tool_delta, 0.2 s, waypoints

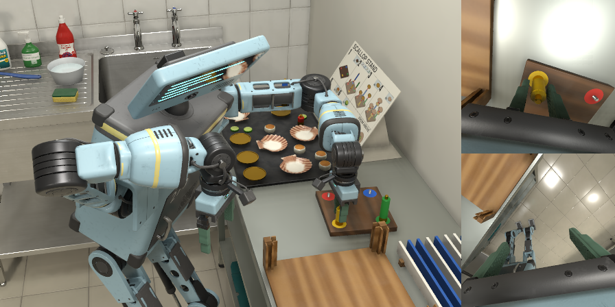R -42 901 1047, 0 100 0, -41 0 -91, 110. L 302 1133 1387, 0 100 0, -19 0 98, 32. Base. Camera 2092, -1 55 83, 100 1 0

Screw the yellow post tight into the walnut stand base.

R500500501 L500500500500500496500 B500500500
